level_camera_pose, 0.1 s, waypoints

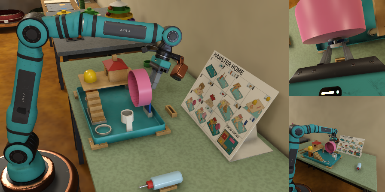R 32 591 1172, -35 89 -28, -32 17 93, 35. Base. Camera 739, 0 48 88, 100 0 0
R508648543465589472468517593035 B500500500

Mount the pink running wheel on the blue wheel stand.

R508651543466589471467517593023 B499500500
